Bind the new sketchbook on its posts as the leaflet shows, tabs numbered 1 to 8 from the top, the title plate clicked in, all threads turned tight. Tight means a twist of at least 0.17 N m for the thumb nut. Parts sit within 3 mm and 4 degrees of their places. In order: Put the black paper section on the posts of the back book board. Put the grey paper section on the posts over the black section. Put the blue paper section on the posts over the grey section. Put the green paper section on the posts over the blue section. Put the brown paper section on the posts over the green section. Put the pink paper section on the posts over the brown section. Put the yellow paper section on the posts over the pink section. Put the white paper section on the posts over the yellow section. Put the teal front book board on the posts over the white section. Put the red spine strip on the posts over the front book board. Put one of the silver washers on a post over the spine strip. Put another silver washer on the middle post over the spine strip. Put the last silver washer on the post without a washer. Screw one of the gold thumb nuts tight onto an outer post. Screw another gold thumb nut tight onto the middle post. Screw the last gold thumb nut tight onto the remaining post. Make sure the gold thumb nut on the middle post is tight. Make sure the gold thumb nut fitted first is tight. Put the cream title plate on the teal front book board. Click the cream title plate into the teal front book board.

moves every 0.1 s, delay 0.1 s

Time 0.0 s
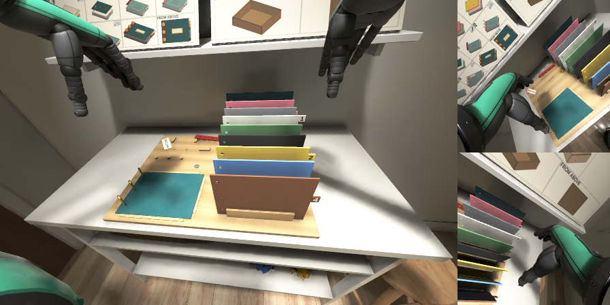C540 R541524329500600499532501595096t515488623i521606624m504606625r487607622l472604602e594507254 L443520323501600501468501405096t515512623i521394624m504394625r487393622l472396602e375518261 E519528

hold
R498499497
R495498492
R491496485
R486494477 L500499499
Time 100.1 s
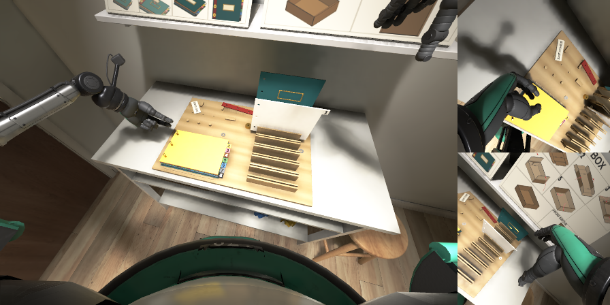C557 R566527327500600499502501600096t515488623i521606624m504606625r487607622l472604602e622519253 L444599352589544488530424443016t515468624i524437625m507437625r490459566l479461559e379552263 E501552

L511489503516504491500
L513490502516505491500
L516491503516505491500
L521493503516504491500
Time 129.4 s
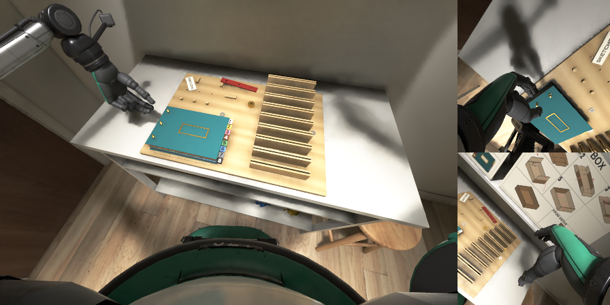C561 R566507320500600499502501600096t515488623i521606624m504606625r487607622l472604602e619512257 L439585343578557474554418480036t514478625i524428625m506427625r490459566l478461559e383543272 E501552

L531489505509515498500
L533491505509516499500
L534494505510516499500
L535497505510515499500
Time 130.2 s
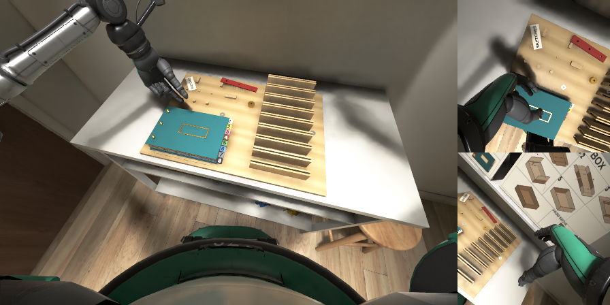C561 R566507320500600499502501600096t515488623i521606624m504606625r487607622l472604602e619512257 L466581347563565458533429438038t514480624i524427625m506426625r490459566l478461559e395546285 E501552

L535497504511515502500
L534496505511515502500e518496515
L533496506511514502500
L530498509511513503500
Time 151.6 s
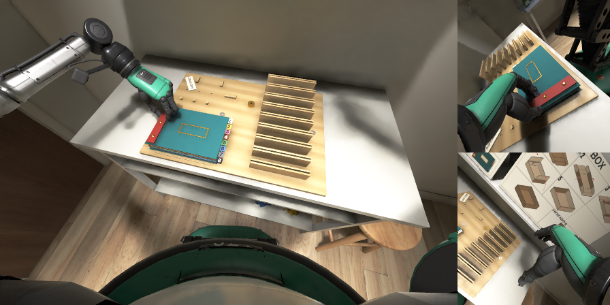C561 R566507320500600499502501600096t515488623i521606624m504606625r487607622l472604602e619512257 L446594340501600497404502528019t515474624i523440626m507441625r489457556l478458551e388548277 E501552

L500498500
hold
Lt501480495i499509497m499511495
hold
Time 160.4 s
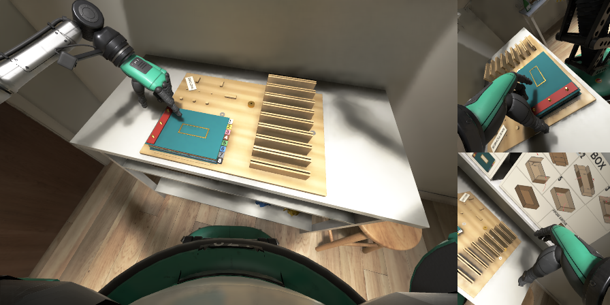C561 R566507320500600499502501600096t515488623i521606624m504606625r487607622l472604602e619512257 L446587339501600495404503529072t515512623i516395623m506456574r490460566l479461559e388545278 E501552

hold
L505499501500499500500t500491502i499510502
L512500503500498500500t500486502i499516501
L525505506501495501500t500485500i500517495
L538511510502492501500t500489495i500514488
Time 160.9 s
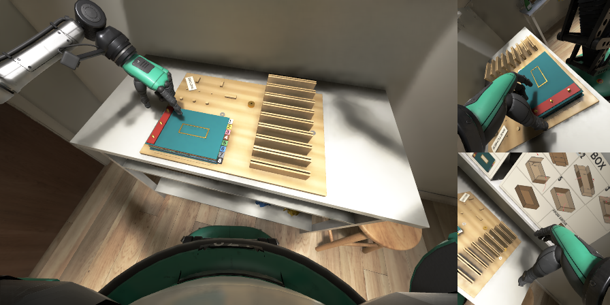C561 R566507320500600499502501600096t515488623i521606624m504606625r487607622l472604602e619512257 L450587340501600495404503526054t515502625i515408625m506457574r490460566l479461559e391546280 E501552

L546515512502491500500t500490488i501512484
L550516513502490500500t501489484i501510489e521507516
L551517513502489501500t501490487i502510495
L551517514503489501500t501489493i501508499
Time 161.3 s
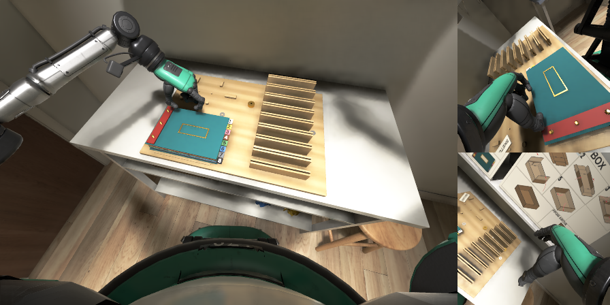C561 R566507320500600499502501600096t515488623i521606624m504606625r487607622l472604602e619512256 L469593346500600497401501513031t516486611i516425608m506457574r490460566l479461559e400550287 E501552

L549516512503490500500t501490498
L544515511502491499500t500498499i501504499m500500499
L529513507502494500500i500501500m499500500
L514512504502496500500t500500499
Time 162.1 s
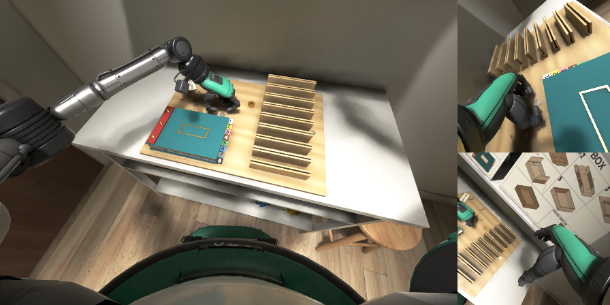C561 R566507320500600499502501600096t515488623i521606624m504606625r487607622l472604602e619512257 L490603352500600500400500497017t517477606i517432608m506457574r490460566l479461559e411554292 E501552

Lt501498501i500498501r500500501
Lt500499501i499497501
Lt500499500
Ll500500499
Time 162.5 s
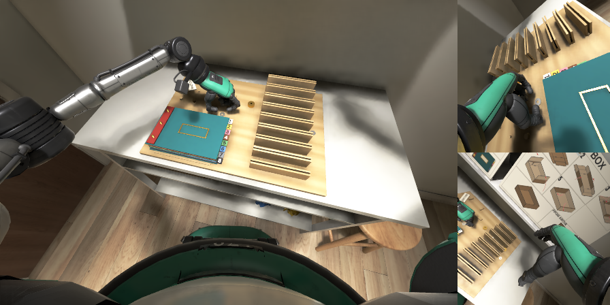C561 R566507320500600499502501600096t515488623i521606624m504606625r487607622l472604602e619512257 L490603352500600501400500497016t517475606i517431608m507457574r490460566l479461560e411554292 E501552

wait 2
L499503501
L499506501
L499508500
L500508500
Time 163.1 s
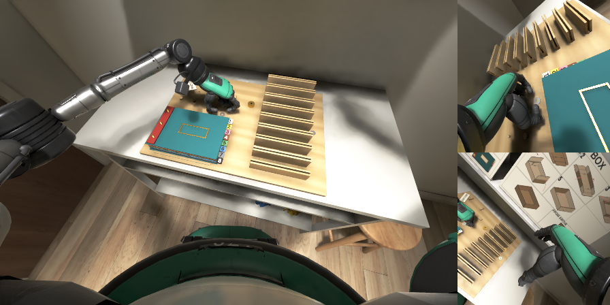C561 R566507320500600499502501600096t515488623i521606624m504606625r487607622l472604602e619512256 L490605352500600500400500497016t517475606i517431608m507457574r490460566l478461559e411555292 E501552

L500508500
L500506500
L500503500
L500501500
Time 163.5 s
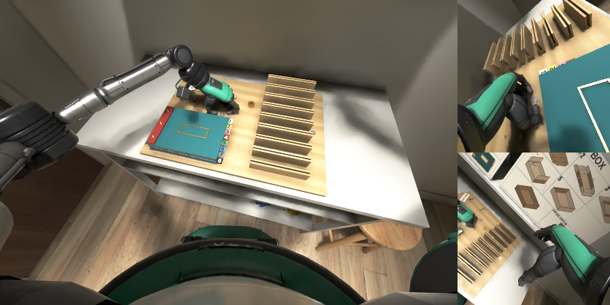C561 R566507320500600499502501600096t515488623i521606624m504606625r487607622l472604602e619512257 L490608352500600500400500497016t517475606i517431608m507457574r490460566l478461559e411556291 E501552

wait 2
L500501500
Le499497501
Li500500501
hold
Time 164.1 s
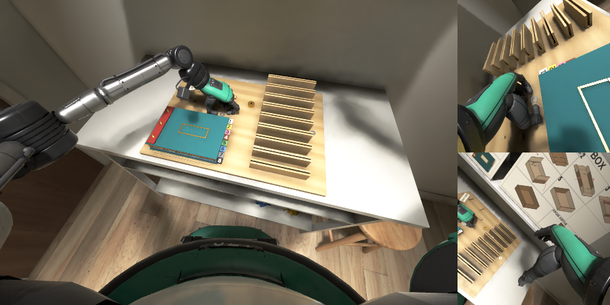C561 R566507320500600499502501600096t515488623i521606624m504606625r487607622l472604602e619512257 L490608352500600501400500497016t517475606i517432607m507457574r490460566l478461559e411555292 E501552

L500501500499500500500
hold
hold
Lt500497500i500502501
Lt500495500i500505501
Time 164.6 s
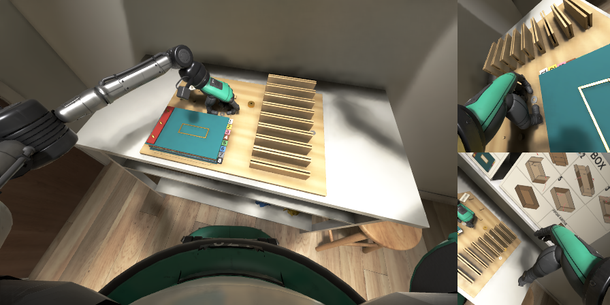C561 R566507320500600499502501600096t515488623i521606624m504606625r487607622l472604602e619512257 L490608352500600500400500497015t517475606i517432607m507457574r490460566l478461559e411555292 E501552

hold
Li501505500
Lt501498500i501505500
Li501505500
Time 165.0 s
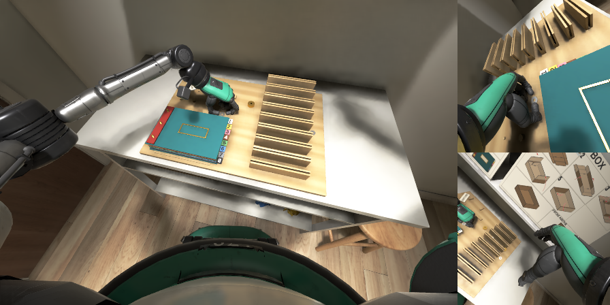C561 R566507320500600499502501600096t515488623i521606624m504606625r487607622l472604602e619512257 L490608352501600500400501497008t517470606i518437608m507457574r490460566l478461559e411555292 E501552

Lt500498500i500505500
Lt500497500i500505500
Lt500497500i501505500
Lt500499499i500502499r500500499
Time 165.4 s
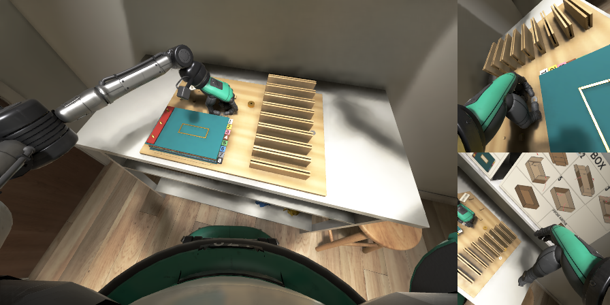C561 R566507320500600499502501600096t515488623i521606624m504606625r487607622l472604602e619512257 L490607352501600500400501497005t517468607i518440608m507457574r490460566l478461559e411555292 E501552

Lt501497497i501504497m500500497r500500497l501500498
hold
L499501500t501496498i501505498m500500497r500500497l501500497
L499496500t500496498m500500497r500500497
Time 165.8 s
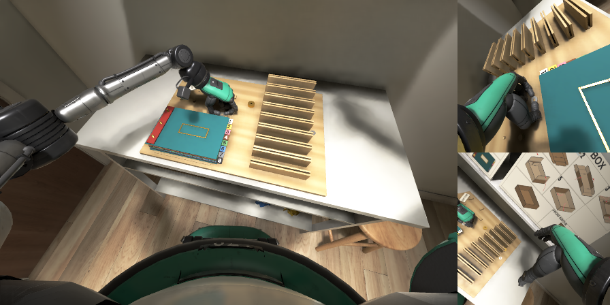C561 R566507320500600499502501600096t515488623i521606624m504606625r487607622l472604602e619512257 L490608352500600500400500497004t518468606i518440608m507457571r490460564l479461558e411555292 E501552

L498490500m500500497r500500497l500500498
L491480499m500500497r500500497l500500498
L482473498
L470471497m500500497r500499498l500499498
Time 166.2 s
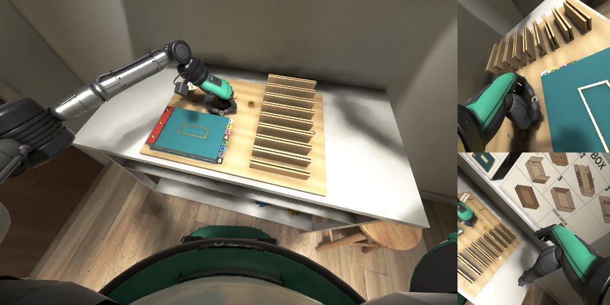C561 R566507320500600499502501600096t515488623i521606624m504606625r487607622l472604602e619512256 L487602352500600500400500497004t518468607i518440608m507457568r490460560l479461555e408553291 E501552

L462474496
L456483495
L453492494m500499499r500499499l500499499e472491481
L452497494
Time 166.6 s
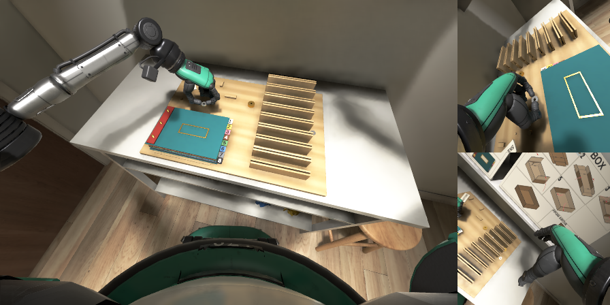C561 R566507320500600499502501600096t515488623i521606624m504606625r487607622l472604602e619512256 L471593350500600500400500497004t518468607i518440608m507456565r490459559l479460553e396549284 E501552

L452498494
L456499495r500499499
L462498496
L475502498
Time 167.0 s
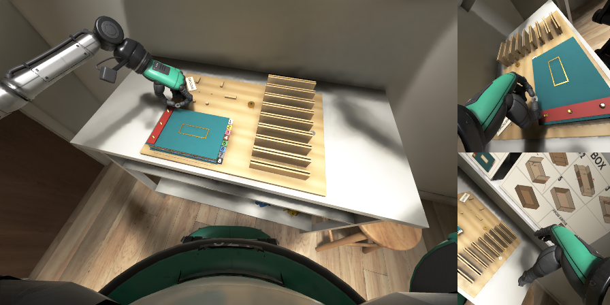C561 R566507320500600499502501600096t515488623i521606624m504606625r487607622l472604602e619512257 L452592348501600500400501497005t518468607i518440608m507456565r490458558l478459552e388547277 E501552

L488505499
L497505499
hold
hold
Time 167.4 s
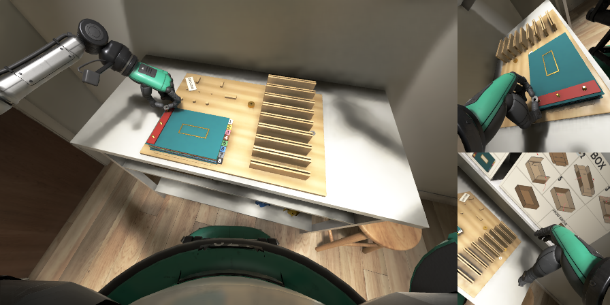C561 R566507320500600499502501600096t515488623i521606624m504606625r487607622l472604602e619512256 L447594347500600500400500497005t518468607i518440608m507456565r490458557l478459552e387547275 E501552

L500500500
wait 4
L500501500
L500503500
L500505500
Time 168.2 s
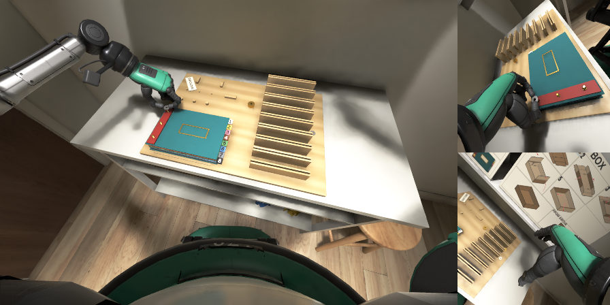C561 R566507320500600499502501600096t515488623i521606624m504606625r487607622l472604602e619512257 L447594347500600500400500497005t518468607i518440608m507456565r490458557l478459552e387548275 E501552

L500505500
L500505500
L500505500t499497498i501506497
L500504500
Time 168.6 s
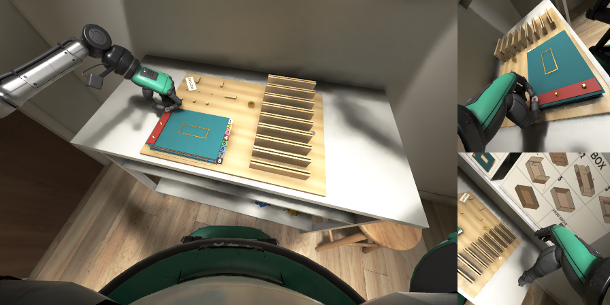C561 R566507320500600499502501600096t515488623i521606624m504606625r487607622l472604602e619512256 L447597347500600500400500497005t518468607i518440608m507456565r490458557l478459552e387548275 E501552

L500503500
hold
hold
hold
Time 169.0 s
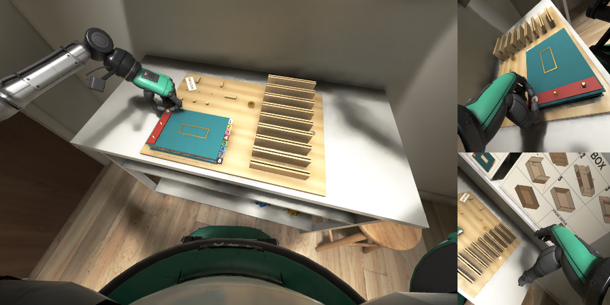C561 R566507320500600499502501600096t515488623i521606624m504606625r487607622l472604602e619512256 L447598347500600500400500497005t518468607i518441608m507456565r490458557l478459552e387549275 E501552

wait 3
Lt499498499i500503499
Lt500500499i500501500
Lt500501500i500499500
Lt500502500i500498500
Lt500503500i500497500
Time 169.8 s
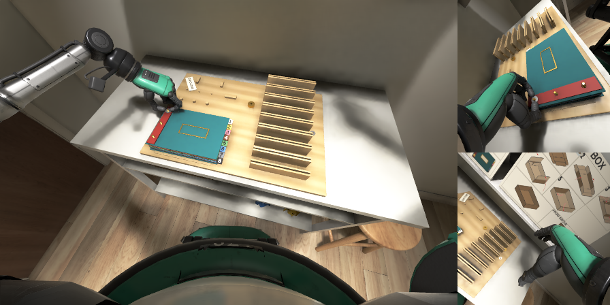C561 R566507320500600499502501600096t515488623i521606624m504606625r487607622l472604602e619512257 L447598347500600500400500497005t518468606i518440608m507456565r490458557l478459552e387549275 E501552

Lt499507500i499492500m500501504r500501504l500502502
Lt499512501i499487499m500500506l501502503
Li499489499m500501507l501502503
Lt499505500m500500505r500500502l500500504
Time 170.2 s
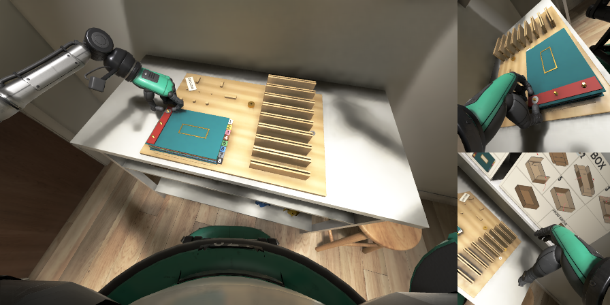C561 R566507320500600499502501600096t515488623i521606624m504606625r487607622l472604602e619512256 L447598347500600500400500497021t517478607i517429608m507456569r490459561l479461555e387549275 E501552

Li499498500r500500502
L500497499m500500502l500499503
L500491499r500500502
L500486500r500500502l501500501
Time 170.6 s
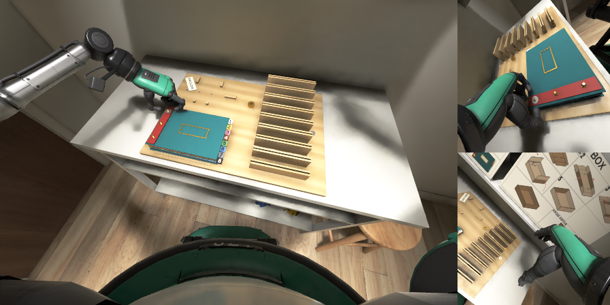C561 R566507320500600499502501600096t515488623i521606624m504606625r487607622l472604602e619512256 L447597347500600500400500497025t516481607i516426608m507457574r490459563l478461559e387548275 E501552

L500485500
L500489500r500500502
L500494500r500501501
hold
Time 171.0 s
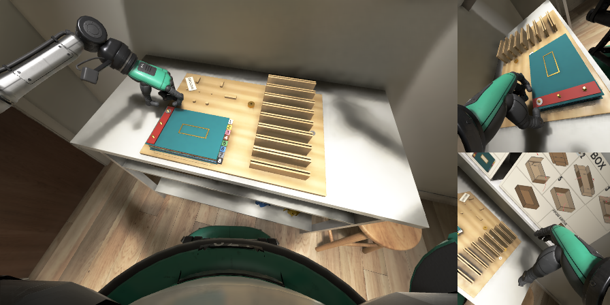C561 R566507320500600499502501600096t515488623i521606624m504606625r487607622l472604602e619512257 L447592347500600500400500497025t516481607i516426608m507457574r490459566l479461559e387547275 E501552

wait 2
Rm500499500
Ri498500500m500485500r500492501l500499501
Ri496500500m500453485r500462496l502480507
Ri495500500m501446465r502438471l505448498
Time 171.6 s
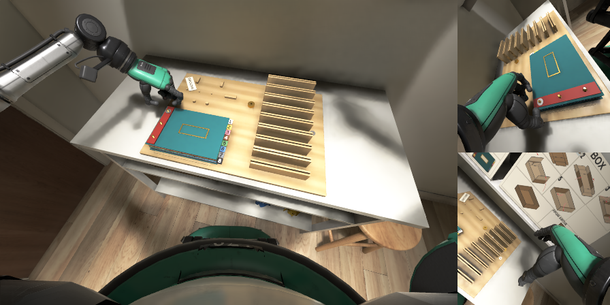C561 R566507320500600499502501600096t515488623i520606624m504595625r487600622l472603603e619512256 L447592347500600500400500497025t516481607i516426608m507457574r490460566l479461559e387547275 E501552

Rm502460454r502448450l507438471
Ri498500500m502484466r503476452l505461452
Rl502488464
Rm501499494l500501484
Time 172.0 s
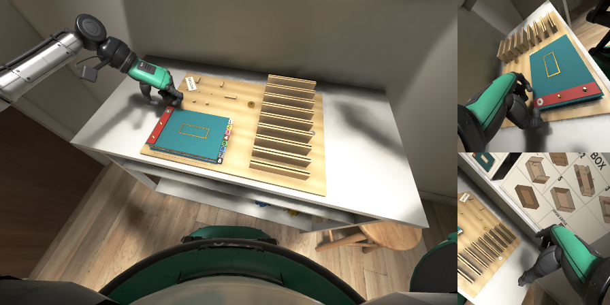C561 R566507320500600499502501600072t515488623i516605624m506544577r490540571l479538569e619512256 L447592347500600500400500497025t516481607i516426608m507457574r490460566l479461559e387547275 E501552

Rr500500498
R500503500t500505501i500495501r500500499l500500497 L500496500
R500509501500501501500t500511502i500489502 L500490500
R500520502t500512501i500488501 L493483500e496490500
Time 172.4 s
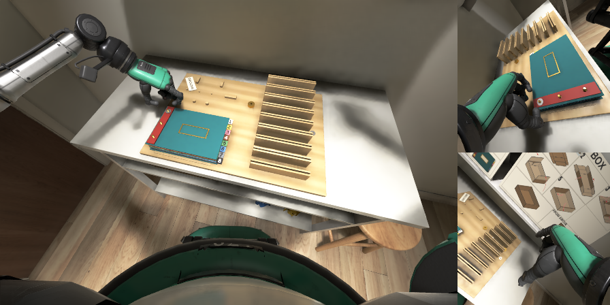C561 R566508320500600499502501600067t515491624i515602625m507544574r490540566l478539560e620513256 L447591347500600500400500497025t516481607i516426608m507457574r490460566l479461559e387547276 E501552

R500534504501502502500t500511499i500487495 L480477501
R500545505501503503500t500510494i500489490 L466474503
R499550506501504504500t500511487i501488483 L456475505
R499553506501504505500t501511484i501490487 L451478505
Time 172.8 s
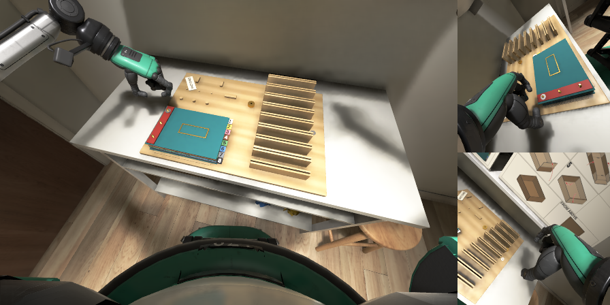C561 R566523322497600500505500600042t515507621i516583618m507544574r490540566l478539560e623519249 L437581348500600500400500497025t516481607i516426608m507457574r490460566l479461559e383541273 E501552

R499554507501504505500t501509488i501490493 L449479505
R500554507501503504500t501512494i501491499 L452480505
R500554506501503504500i500495500 L456481504
R500554506501504504500t500504499i500497500 L465485504
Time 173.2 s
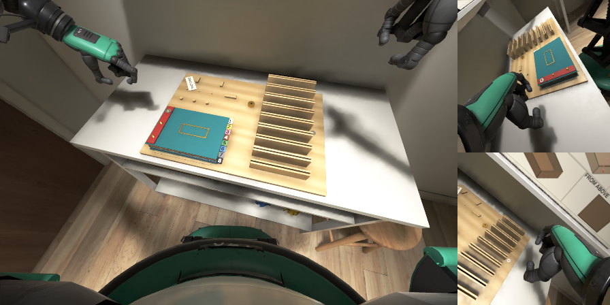C561 R565546325490600501511500599021t517521607i517570608m507544574r490540566l478539560e625524240 L416572350501600500400501497025t516481607i516426608m507457574r490460566l479461559e382538272 E501552

R500554506501504504500 L476490502500500501500
R500554506501504504500 L487494501
R500554506501504504500t500502500 L494497501
R500554507501504504500t500504499i501494498m500500499r500500499l501501499
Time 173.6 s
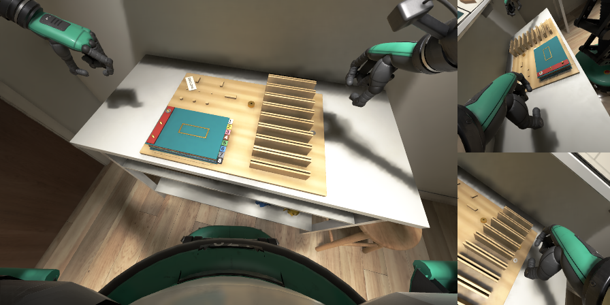C561 R565570327484599503517500599018t517523606i517569608m507544574r490540566l478539560e626527237 L407568350501600500400501497025t516481607i516426608m507457574r490460566l479461559e382537273 E501552

R500554507501503504500t501500500i500499500m499500500r499500500l501500500
R499552506501503504500t501500500i500501500m500500501r499500500
R500549506501504504500t500500501r500500501
R500539504501503503500
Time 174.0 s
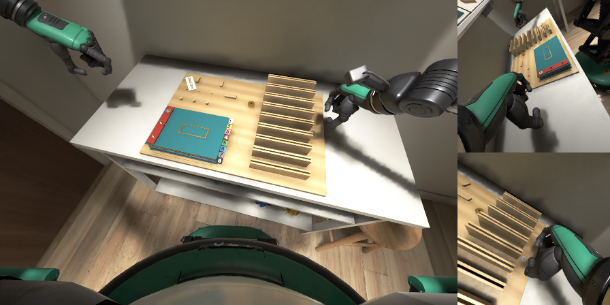C561 R564592330479598505521500598016t517525606i517568607m506544574r490540566l479539560e625531240 L407568351500600500400500497025t516481607i516426608m507457574r490460566l479461559e382537273 E501552

R500526502501502502500
R500514501
hold
hold
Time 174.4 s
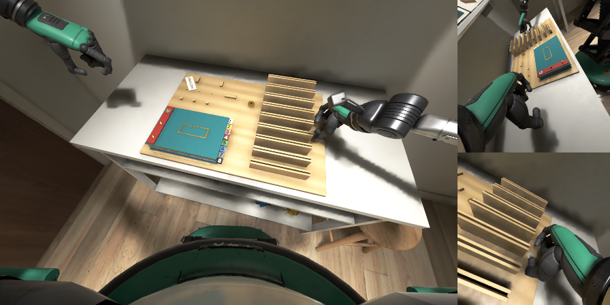C561 R564602331476597506524500597015t517526607i517568607m507544575r490540566l479539560e625533242 L407568351500600500400500497025t516481607i516426608m507457574r490460566l479461559e382537273 E501552

hold
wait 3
R501499500
hold
R500499500
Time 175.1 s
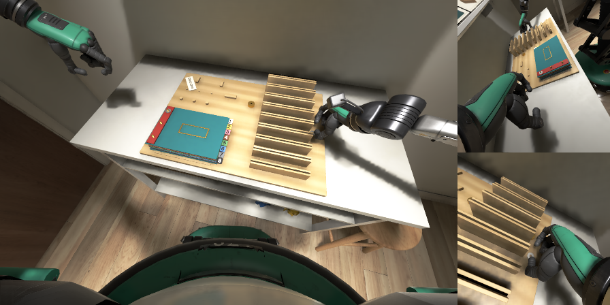C561 R565602331476597506524500597015t517526607i517568607m507544575r490540566l479539560e625533242 L407568351500600500400500497025t516481607i516426608m507457574r490460566l479461559e382537273 E501552

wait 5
R500503500
R501506499
R501508499
R501509499
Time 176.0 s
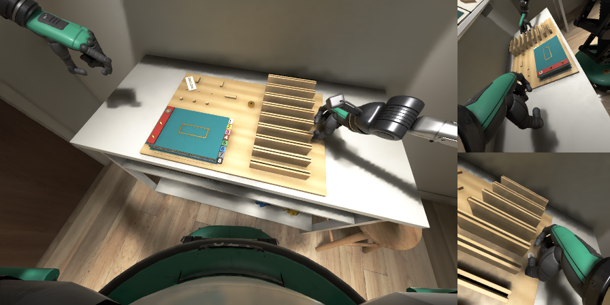C561 R565603331476597506524500597015t517526607i517568607m507544575r490540566l479539560e625533242 L407568351500600500400500497025t516481607i516426608m507457574r490460566l479461559e382537273 E501552

R500509500
R499508500
R499507500
R500506500
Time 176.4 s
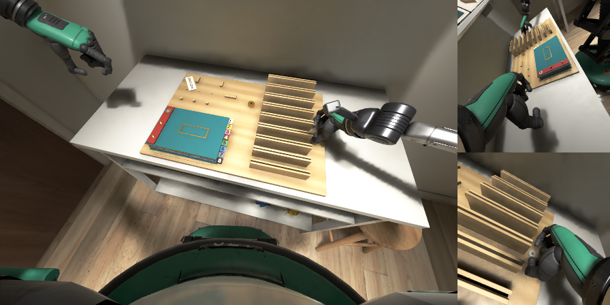C561 R565607331476597506524500597015t517526607i517568607m507544575r490540566l479539560e624534243 L407568351500600500400500497025t516481607i516426608m507457574r490460566l479461559e382537273 E501552

hold
R501502500499501500500
Rt500499500
R500501500
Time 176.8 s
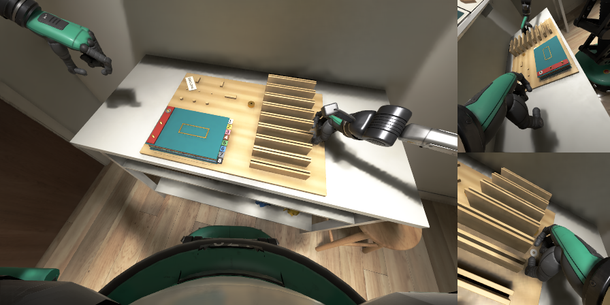C561 R565608331476597506524500597015t517526606i517568607m507544575r490540566l479539560e624535244 L407568351500600501400500497025t516481607i516426608m507457574r490460566l479461559e382537273 E501552

Rt500503500i500498500
Rt500505500i500495500
hold
Ri500495500
